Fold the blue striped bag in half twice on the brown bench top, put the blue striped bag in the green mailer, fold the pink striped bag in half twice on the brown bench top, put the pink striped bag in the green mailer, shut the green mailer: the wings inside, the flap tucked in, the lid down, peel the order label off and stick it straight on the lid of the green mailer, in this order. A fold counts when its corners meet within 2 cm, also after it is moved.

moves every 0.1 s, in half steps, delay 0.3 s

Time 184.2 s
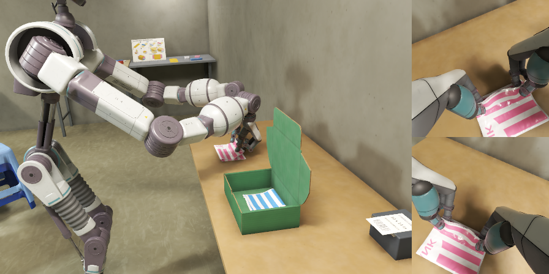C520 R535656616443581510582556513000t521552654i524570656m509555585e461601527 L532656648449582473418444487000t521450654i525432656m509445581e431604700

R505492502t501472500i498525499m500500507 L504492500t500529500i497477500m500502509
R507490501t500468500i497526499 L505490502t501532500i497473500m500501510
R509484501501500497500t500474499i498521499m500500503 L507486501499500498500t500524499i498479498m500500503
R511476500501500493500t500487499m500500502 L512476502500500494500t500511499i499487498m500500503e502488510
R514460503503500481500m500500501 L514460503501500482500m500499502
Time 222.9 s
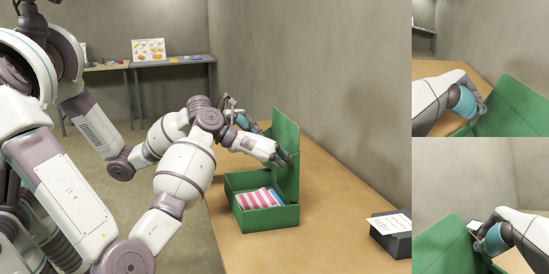C520 R554608480568564537551496414000t527550653i527571656m509555579e450626396 L545608536575565485476504403000t526449653i524427655m509445579e414640563

R451546503500494468500e432518450 L456544482509508468500e398520536
R451552503500494468500 L454548482510508468500t495481492e395516535
R452556500496492469500 L456554483511508469500e400510530
R456560499495492472500 L457558485513508473500e409504531
R462564496493496473500 L461562488513506475500e420500526
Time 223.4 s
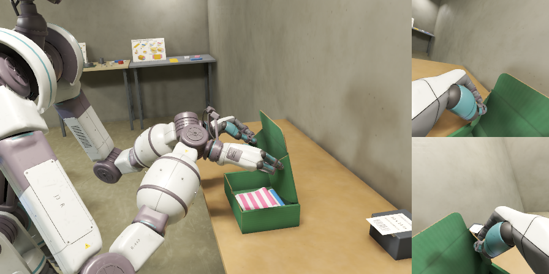C520 R545613479580547537549484414000t526550653i525571656m509555579e436631386 L536613535587548488478515404000t526449653i524428655m509445579e393645569

R466568497493498473500t499520493i504473489 L465564488515504474500e431498522
R470570500493500473500 L470566491515502474500
R472572501493500473500 L475570491514500477500
R477570501495502476500e475514508 L479566491511498478500
R484560502494504481500e487510512 L485558491510498483500t496481492i505526489
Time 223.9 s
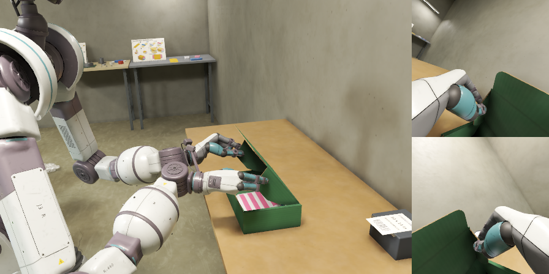C520 R534624476589526536543468416000t527550653i524570656m509555579e422633379 L525625535596526492483532407000t524450653i524429655m509445579e374646573

R491544504497502488500t498519492e495508513 L492540490506500489500
hold
R500514504498498501500 L502510495503502501500
Rt497519492
hold
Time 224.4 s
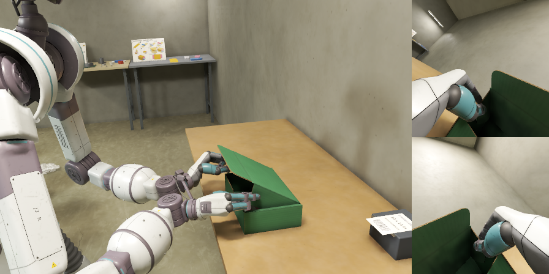C520 R530635475594510533534459415000t527551653i524570656m509555579e418635382 L521636534599511496492541409000t524450653i524429655m509445579e370646572

Rt497514494i504479492 Lt497485495i504520493
Rt499505498i501493498 Lt499495498i501507498
R502506504498498505500t500499500i500501500 L503504497500502504500t500501500i500499500
R502504504 L504502498
R503502501500498504500t500499500 L504500500500502504500t499501500
R502500499500500504500t500499500i500499499 L501498502500502504500i500500499
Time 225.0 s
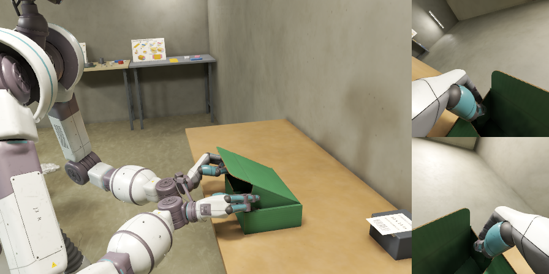C520 R529636475594509533533459415000t527550653i524571656m509555579e418636382 L520637534599510496492541409000t524451653i524428655m509445579e370646572

R498494496502500506500t500497500i500501499 L497492503497500503500t500503500i500499499
R484482493502500506500t498493500i499504499m500500502 L484480502495500504500t499509500i499495499m500501503
R470470491502498506500t496489500i499508498m500500505 L470470500495500504500t499512500i499491499m500500505
R455460490502498504500t496489500i499509498m500497507 L453460496i499491499m500503507e467494514
R449456491t496492500i499504500m500499509 L448456493498502501500t499506500i500496500m500501508
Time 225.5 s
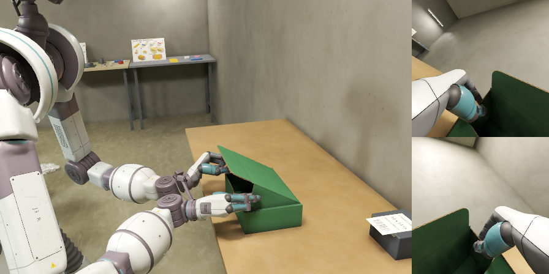C520 R529635475594512533535461415000t527549653i524574656m509555579e417635381 L520636534599512495491540409000t523452653i524425655m509445579e369646572

R454462493503500501500m500501505 L455460495498502501500t499502500i500502501m500500506
R468470496i500498501m500501505e491494482 L466470497m500500504
R484484498e499494487 L481484497m500500503
R495496498m499500503e500496494 Lm499500503
Rm499500503e497500499
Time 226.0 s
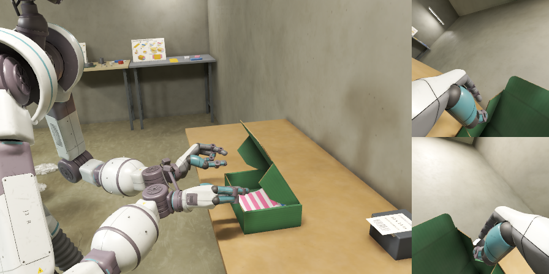C520 R519626473593514534537463415011t522536653i523582655m509554588e412634376 L510626533599515494489537408012t522464653i523417654m509447588e361645574

Lm500499502
Rm500500501
R501496502496498502500 L500498504503502501500t500503500i500497500
R502492504488494503500 L501496508509506507500t500507500i499493500
R503486507478490505500 L499492513518510512500t500510500i499490500
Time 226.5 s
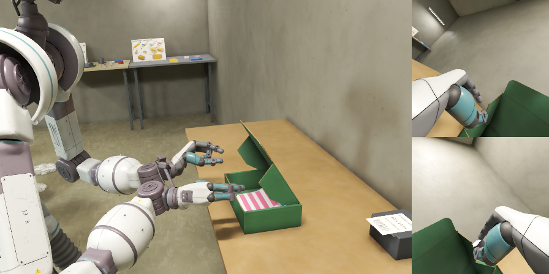C520 R517624472593514534537464414011t522536653i523581655m508554593e412633374 L508624533599514494489536408011t521464653i523419655m509446592e359645574

R502482510471488508500 L499490518524514516500t500511500i498489500
R503478512467486509500 L497488523527516517500t500512500i499489500
R503476512465486510500 L499486524527518519500t500512500i499489500e503462585
R505476511465484510500 L498488522528516521500t500511500i500490500e508456588
R505476511465484510500 L500488522530516520500t500507500e512454586
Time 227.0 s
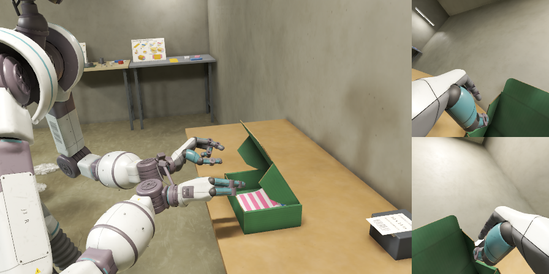C520 R517622474590522537543454422011t522536653i523581655m508554593e414630371 L507623535597523490481545413025t521473653i522410655m509446593e358642582

R505476511465484510500 L498488522530516520500
R503480512465486510500e538466471 L498490520528518521500
R503476512467486509500 L499486520527518519500
R503476512465486510500 L500486522528518521500
R503480514465484510500 L500488522530516520500
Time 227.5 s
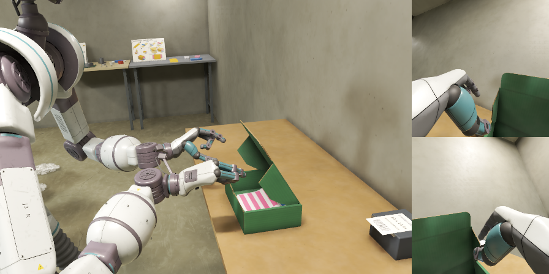C520 R518617477583541538556438445011t522536653i523581655m508554593e421623363 L507621541589542485460559430045t521487653i521397655m509446593e360631603

R503478514465484510500 L499486520530516520500
R503478514465484510500e548460485 L501488517528518521500e534426572
R503476514465484510500e552460489 L501488519528518521500e536422572
R505476513468486511500e552462494 L502488521528518521500e536422565
R504478516468486511500e550466501 L504490520528518521500e534424557
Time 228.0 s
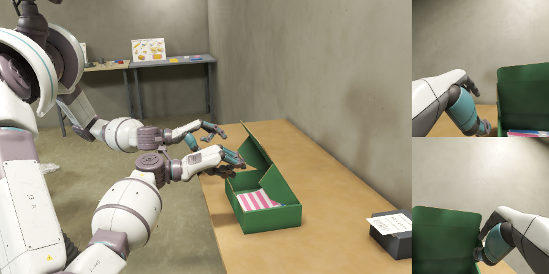C520 R518612480574559532567430473011t522536653i523581655m508554593e431615358 L506619546578561486441566454046t521487653i521397655m509446593e366616622

R502472516471488508500 L512488519525520520500e539422553
R501472519474490506500 L523490519524522521500e544424544
R500474522481492506500 L535492518521524524500e551426540
R501470523486496503500 L550490516516526524500e557430533
R498470522490498502500 L559492517514528524500
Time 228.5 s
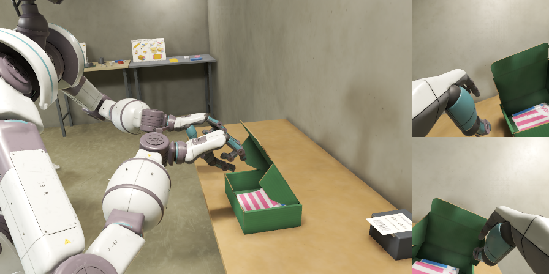C520 R519606483565573520574433504011t522536653i523581655m508554593e446605359 L507617551563578492423561483046t521487653i521397655m509446593e377594639

R497468525 L567492516512528523500
R497466525497502499500 L571490516510530524500
R497468525 L573492513510530524500
R497470525497502499500 L573492513510530524500
R497470523497502499500 L572494512510528524500
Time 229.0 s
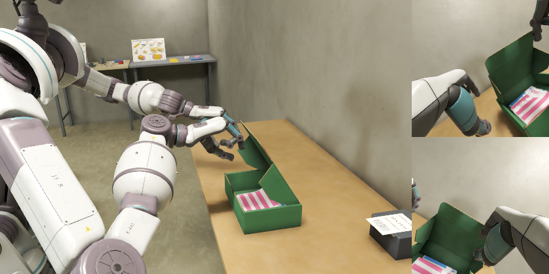C520 R519599489564576515575435512011t522536653i523581655m508554593e455605367 L520615556544590492411544510046t521487653i521397655m509446593e393579645

R498470522499502498500e529500538 L572494512510528524500
R499470524499502498500e529500538 L571496510509530522500
R500472522498502496500e527500539 L571498503509532522500
R500478522499504498500e522504537 L567506494507532521500
R501482519 L560510484505534517500
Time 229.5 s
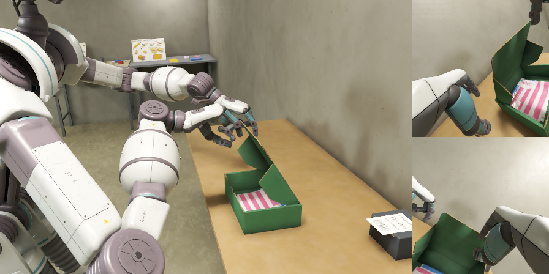C520 R518591495565575512574434511011t522536653i523581655m508554593e462607377 L537614559522597493410523536046t521487653i521397655m509446593e413569643

R504484516502504499500 L554516473503534514500
R506494510504504498500 L548524465503536512500
R508498510506504498500 L543528456500538511500
R509498507506504498500 L542530455499538509500
R510500509504504498500 L541532453499536509500
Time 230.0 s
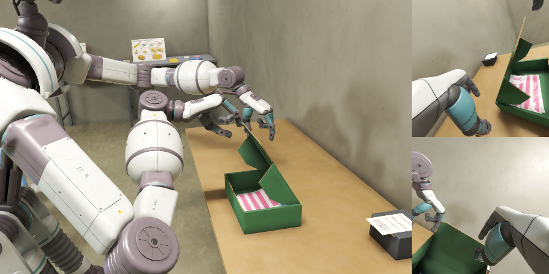C520 R518586499566574510574433510011t522536653i523581655m508554593e465607384 L551616557505600494420508560046t521487653i521397655m509446593e431568634

R510502509504504498500 L539532454499536509500
R510500509506504498500 L538532452499538509500
R509500507506506500500 L538532452499538509500
R509500507504506500500 L540530451499536509500
R509500507504504498500 L541530453499536509500
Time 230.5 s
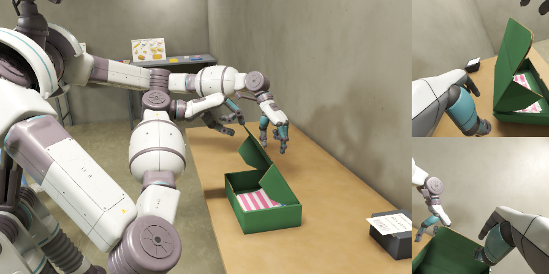C520 R521586502568573511573432504011t522536653i523581655m508554593e466610389 L562625544493599493446502584046t521487653i521397655m509446593e453573613

R509500507506504498500 L541532453499538509500
R508502508506504498500 L537530454501534508500
R507500506504504498500 L532524461500528506500
R504500505 L520516475502518504500
hold
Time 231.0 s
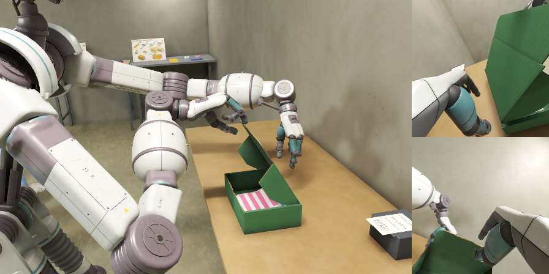C520 R523586504569572511572431498011t522536653i523581655m508554593e466611392 L570632534483598494473501596046t521487653i521397655m509446593e469573591

hold
hold
hold
R506506500e503496497 L495512487
R511514500e501498493 L489522474
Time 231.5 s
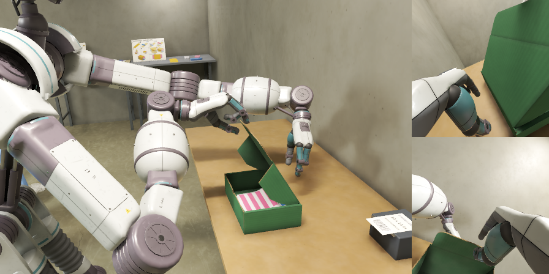C520 R524586505570571511572430496011t522536653i523581655m508554593e466612394 L574635528480598497487500599046t521487653i521397655m509446593e478570574

R518520501e498500494 L482532462e493518503
R520524502e494504496 L481534458e494520500
R526524505e496502495 L480536452e493522494
R526530505e496504495 L479538450
R525524503502500499500e497502497 L485530454
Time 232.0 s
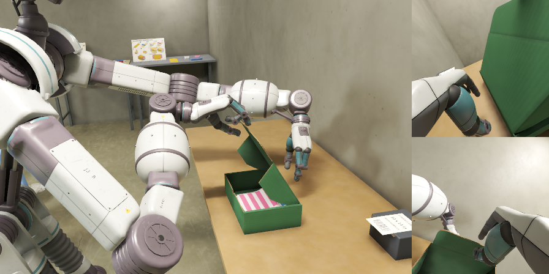C520 R527589505570571510572430496011t522536653i523581655m508554593e466612393 L572640523480598498487500599046t521487653i521397655m509446593e477573575

R520520502 L488524466
R512512502 L492514480
L497504493
hold
hold
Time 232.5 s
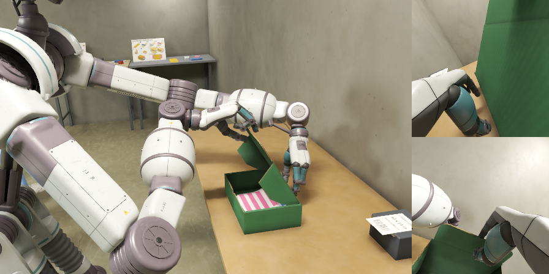C520 R533595506570571511572430495011t522536653i523581655m508554593e465613392 L568648512480598498487500599046t521487653i521397655m509446593e475578573

hold
Rt500503500i501497500
Rt500504500i501495500
hold
Rt499504500i500495500
Ri500495500
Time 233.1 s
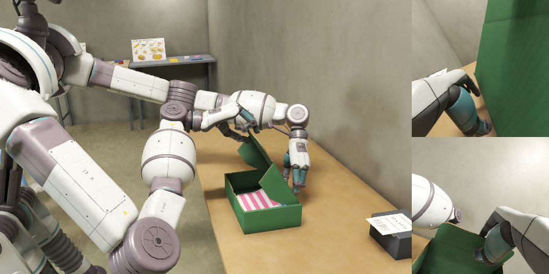C520 R533595506570571511572430495010t522537653i524579655m508554593e465613392 L568648512480598497487500599046t521487653i521397655m509446593e475578573

Rt499503500i500495500
Rt500504500i500495500
Ri500495500
Rt500504500i500495500
Rt500504500i500499500
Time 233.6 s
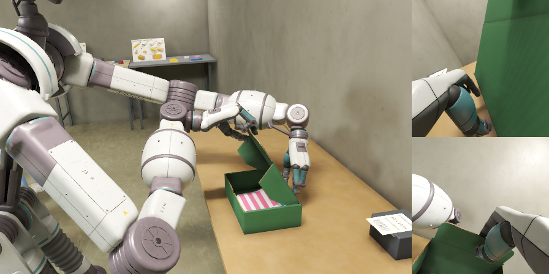C520 R533595506570571511572430495001t521542653i524572655m508554593e465613392 L568648512480598497487500599046t521487653i521397655m509446593e475578573

Rt500504500
Rt500504500
Rt500504499i501493498
Rt502516494i504479493m500500497
Rt504528487i506468485m500499496
Rt504532485i506467483
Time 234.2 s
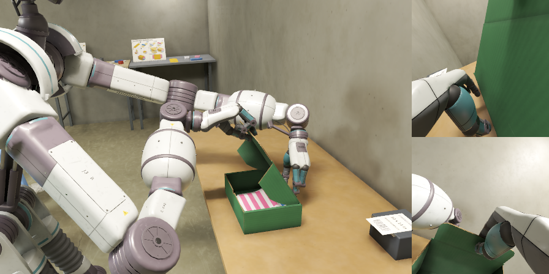C520 R533595506570571511572430495000t521548653i524570655m508554593e465613392 L568648512480598497487500599046t521487653i521397655m509446593e475578573

Rt504533485i505467483m500500496
Rt504532485m500500496
R497502499500500494500m500500496
R493506499501500487500m500500496
R488514498503500477500
